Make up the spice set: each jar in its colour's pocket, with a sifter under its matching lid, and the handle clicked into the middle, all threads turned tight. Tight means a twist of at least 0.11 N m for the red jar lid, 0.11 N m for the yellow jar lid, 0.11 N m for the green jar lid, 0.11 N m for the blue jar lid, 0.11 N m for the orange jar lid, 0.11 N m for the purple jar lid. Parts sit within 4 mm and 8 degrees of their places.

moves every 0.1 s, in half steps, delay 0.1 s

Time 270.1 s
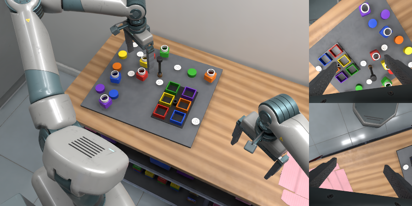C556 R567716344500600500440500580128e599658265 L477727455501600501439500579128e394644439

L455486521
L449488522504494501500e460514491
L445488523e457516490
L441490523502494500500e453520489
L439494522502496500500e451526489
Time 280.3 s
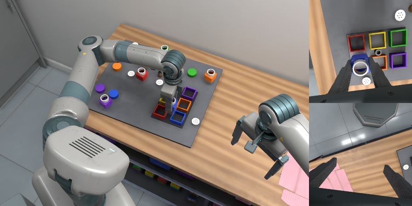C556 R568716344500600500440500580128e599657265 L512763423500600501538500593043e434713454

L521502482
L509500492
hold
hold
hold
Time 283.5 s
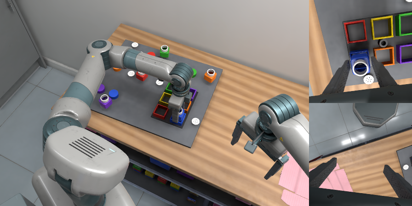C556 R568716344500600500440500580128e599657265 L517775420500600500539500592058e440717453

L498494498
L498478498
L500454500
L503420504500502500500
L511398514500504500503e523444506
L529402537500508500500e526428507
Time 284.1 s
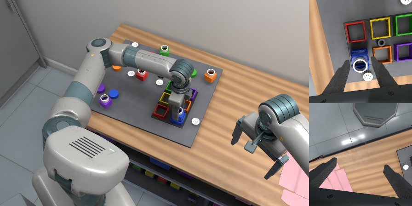C556 R568716344500600500440500580128e599657265 L517769420500600500540500592058e440714453

L549426566500512500500e531434504
L571462598500514502500
L588492620500518500500
L596514630502518500500
L599524634502520500500
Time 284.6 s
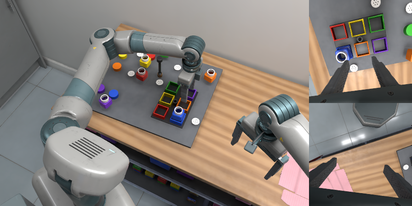C556 R568716344500600500440500580128e599657265 L531755438500600499549501587061e450703453

L599528634504520499500
L594526629504520497500e598492469
L583522615504518497500
L569516597504516497500
L550514570504512499500
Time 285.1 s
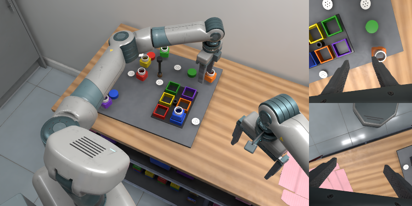C556 R568716344500600500440500580128e599657265 L549760462499600498559502580061e466702448

L533510545504508499500
L514506522
hold
L498500502
hold
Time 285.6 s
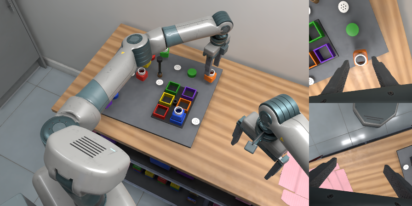C556 R568716344500600500440500580128e599657265 L556762472499600500564501577061e476701444

hold
L500504498
L499532496
L499564494500502498500
L499576494
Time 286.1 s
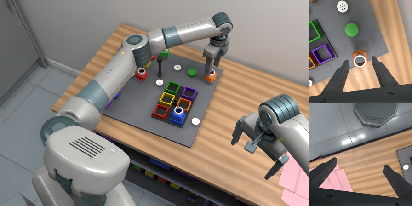C556 R568716344500600500440500580128e599657265 L557767472500600500564500577061e476703444

L499566496500502500500
L500538498
L498516498502500500476
hold
L497498496
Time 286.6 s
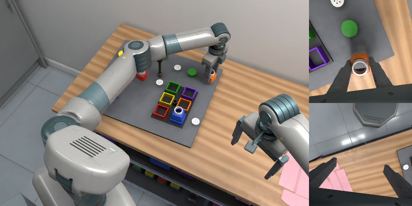C556 R568717344500600500440500580128e599657265 L557776472500600500565500576043e476708443

hold
L500496498
L497480496
L494458491
L474428470500494500500e473468519
L451408444500488500500
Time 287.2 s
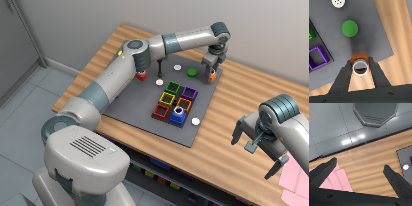C556 R568717344500600500440500580128e599657265 L556774472500600500565500576043e475707443

L423412415498482500500
L407428393498480500500
L396460381498476500500
L391490376496476503500e405512524
L401516386496476503500e420518517
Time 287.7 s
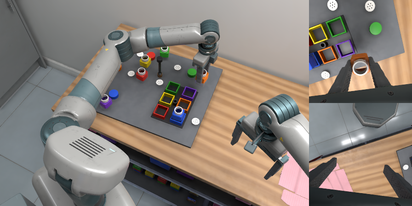C556 R567716344500600500440500580128e599657265 L542758455501600502555498583043e457703451

L415530404496476503500
L438532428496480503500
L459526453498484500500
L478516472
hold
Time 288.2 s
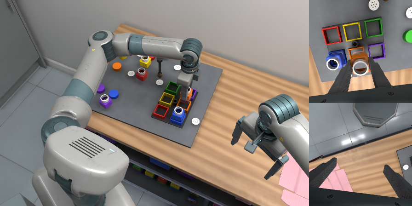C556 R568716344500600500440500580128e599657265 L525763437500600501541499591043e443707454

hold
hold
hold
L500506498
L500516498
L500534498
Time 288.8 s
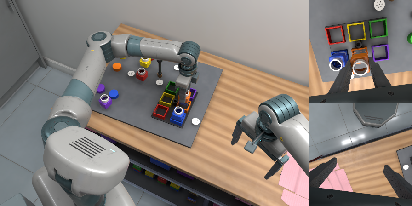C556 R568716344500600500440500580128e599657265 L524765435500600500540500592043e442708454

L500546498
L500548498
L500542498500500500500
L500526498
hold
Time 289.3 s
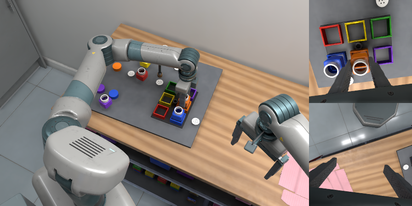C556 R568716344500600500440500580128e599657265 L524773435500600500540500592043e441712453

hold
hold
L498500498500500500515
hold
hold
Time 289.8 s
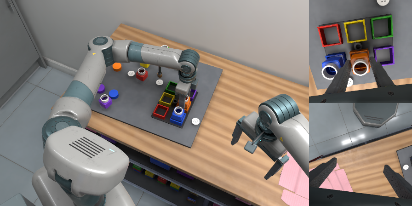C556 R568716344500600500440500580128e599657265 L524775435500600500540500592058e441713453

hold
L499494496
L499480496
L500460498
L496432503
L487414508500500500503
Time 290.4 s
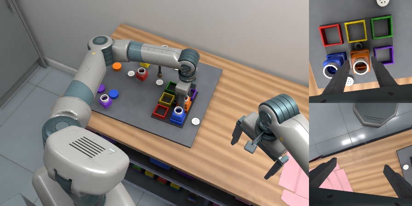C556 R568716344500600500440500580128e599657265 L524773435500600500540500592058e441712453

L462412527500504500500
L432426551500508500500e437454512
L402448575500510500500
L385468591500510500500
L376486597500512500500
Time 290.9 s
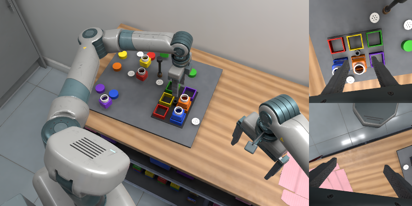C556 R568717344500600500440500580128e599658265 L515757443500600500543500590061e432703456

L375498601500512500500
L376510599500512502500
L381518594500512502500
L395524581500512502500e415494481
L415526565502510500500e434490484
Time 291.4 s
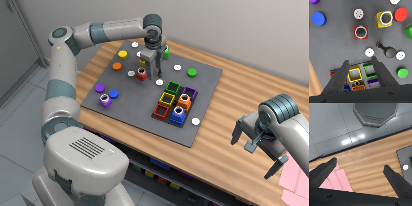C556 R567716344500600500440500580128e599658265 L487758466500600499551500586061e402701453

L441526546502508500500
L462522527
L482512514
hold
hold
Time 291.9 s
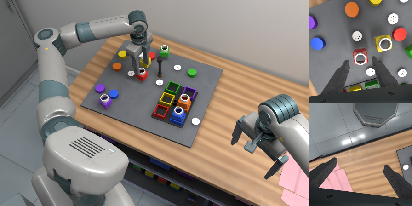C556 R568716344500600500440500580128e599658265 L477763475500600500555500583061e395700451

hold
hold
hold
L499496496500502500500
hold
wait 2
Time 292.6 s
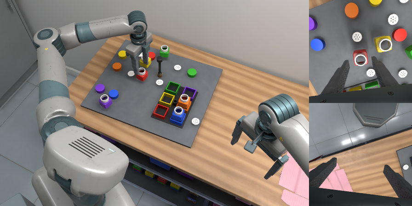C556 R568716344500600500440500580128e599657265 L477763475500600500556500583061e395700451

L500532498
L502564498500502500500
L502580498
L502566498
L500538498
L499516496502500500476
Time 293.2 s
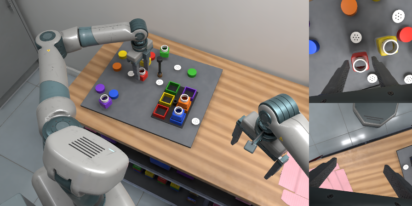C556 R568716344500600500440500580128e599657265 L477775475500600500557500582061e395704451

hold
hold
hold
L500494498
L500482498
L501464494
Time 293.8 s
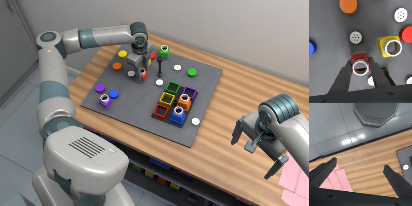C556 R568716344500600500440500580128e599657265 L477776475500600500557500582043e395704451

L508444480500498500500
L519432458500494500500
L535438424500490500500
L549452393500488500500
L559470373498488500500
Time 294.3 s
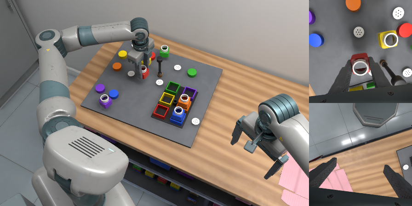C556 R567716344500600500440500580128e599657265 L479766469500600501554499584043e396702451

L563484362498486500500e568504516
L563492362498486500500
L560498367498486500500
L551502382498488500500
L543506402498488500500
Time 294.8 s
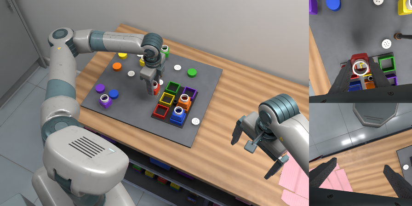C556 R568716344500600500440500580128e599657265 L492762442500600501546499589043e409703454

L529506429498490500500
L520506454
L510504476500496500500
hold
L501498496
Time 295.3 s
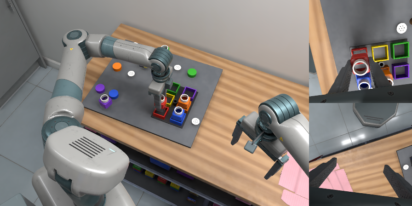C556 R568716344500600500440500580128e599657265 L499764427500600500540500592043e420706455

hold
hold
L500506498
L500516498
L500534498
L500546498
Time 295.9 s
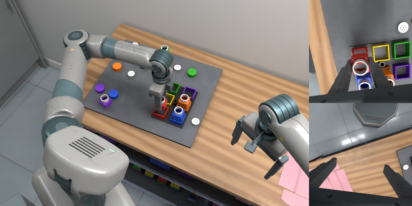C556 R568716344500600500440500580128e599657265 L499767427500600500539500592043e420707455

L500550498
L500542498
L500524498
L500510498
hold
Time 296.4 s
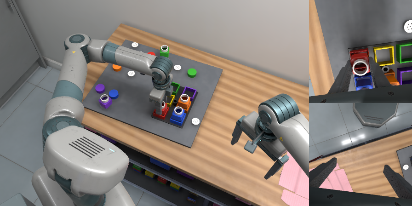C556 R568716344500600500440500580128e599657265 L499775427500600500540500592043e419711454

hold
hold
L500500498500500500515
hold
hold
hold
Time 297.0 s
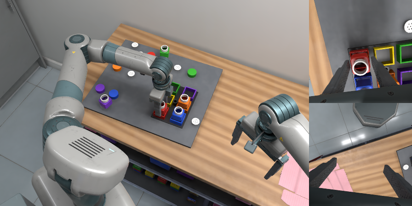C556 R568716344500600500440500580128e599657265 L499775427500600500539500592058e419711454

L499494496
L499478496
L500458498
L494432499
L484416501500502500503
L452416505500506500500
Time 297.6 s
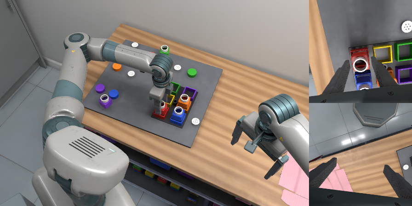C556 R568716344500600500440500580128e599657265 L499769427500600500539500592058e419709455

L416428510500512500500
L377452515500516500500
L353474518500518500500
L341494520500518500500
L339506520500518502500
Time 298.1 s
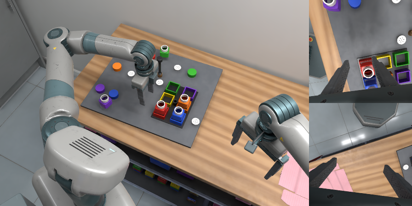C556 R567716344500600500440500580128e599657265 L478756431501600500548499588061e392699450

L343514521498518502500
L349520518498518502500
L367522517500518500500
L390520513500516500500
L422516509500514500500e432478444
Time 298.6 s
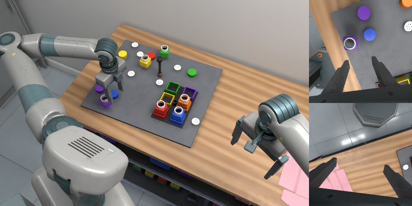C556 R567716344500600500440500580128e599657265 L446760435501600500559500580061e359689432

L448512506500510502500e461490465
L474506503
L488502500
hold
hold
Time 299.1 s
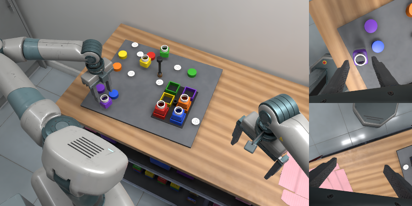C556 R568717344500600500440500580128e599657265 L437762437500600500564500577061e353687427

L499532496
L500566498
L500580498
L500566498
L500538498
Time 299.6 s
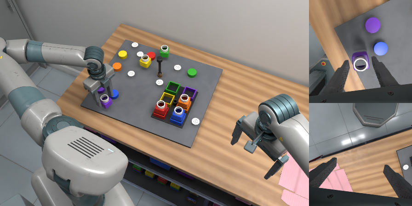C556 R568716344500600500440500580128e599657265 L437774437500600500564501577061e355688428

L500516498502498500476
hold
hold
hold
hold
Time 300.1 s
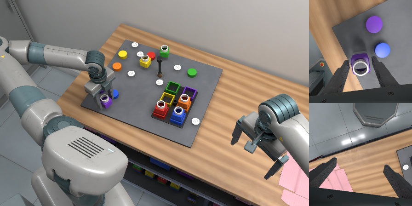C556 R567716344500600500440500580128e599657265 L437776437500600500563500578061e355688429

hold
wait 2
L499494496
L502478498
L506460499
L531436502
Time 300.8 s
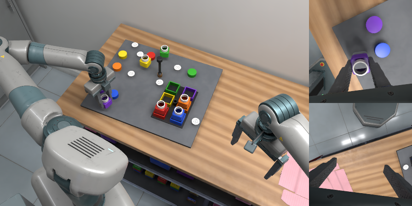C556 R567716344500600500440500580128e599657265 L437774437500600500563500578043e355688429

L562422507500496500500
L600418514500494500500
L630426520500490500500
L649438523500488500500
L657448521500488500500e663540587
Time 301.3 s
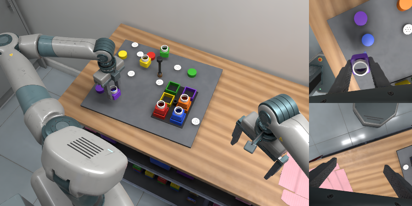C556 R568716344500600500440500580128e599657265 L455759440500600500560500580043e373695442

L659458521500488500500e669530574
L659464521502488500500e674520561
L661470523502486500500e670514547
L663478524502486498500
L663486524502486498500
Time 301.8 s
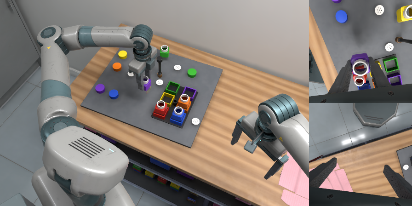C556 R568717344500600500440500580128e599657265 L489752445499600499552501585043e410699455

L663496524502486498500
L659512523502488500500
L648530521502488500500
L619550516504490497500
L586564512504490497500
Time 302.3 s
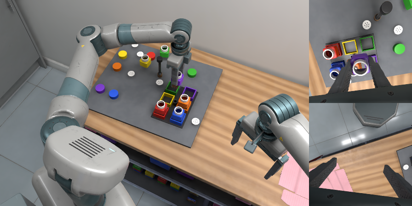C556 R568717344500600500440500580128e599657265 L522753450499600499544502590043e442703455

L546560508504492497500
L521546504
L504526501e504510497
L500512500e502500500
hold
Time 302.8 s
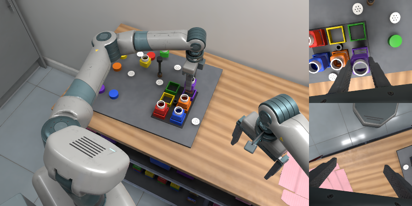C556 R568716344500600500440500580128e599657265 L531764451500600500540500592043e447706453

hold
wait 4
L498498498
hold
hold
L498506498
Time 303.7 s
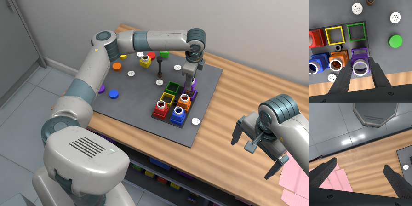C556 R568716344500600500440500580128e599657265 L531764452500600500540500592043e446706454

L500516498
L500534498
L500546498
L497548496
L497542496
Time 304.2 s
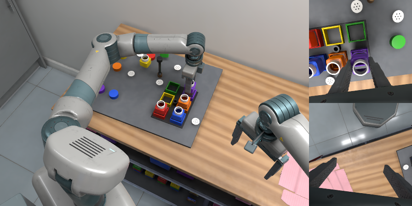C556 R568716344500600500440500580128e599657265 L531771452500600500540500592043e446710453

L500526498
hold
hold
hold
L500500498500500500515
hold
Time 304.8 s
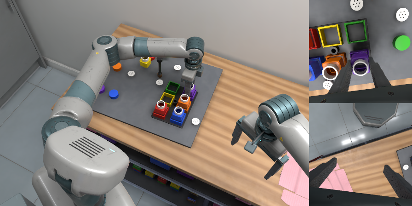C556 R568716344500600500440500580128e599657265 L531775452500600500540500592043e446711453

hold
hold
L498486498
L498470498
L496446501
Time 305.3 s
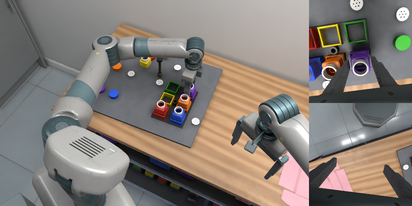C556 R568716344500600500440500580128e599657265 L531774452500600500540500592058e446711453

L494418503
L478398514500500500503
L456390535500502500500
L427400556500504500500
L406418575e425454512
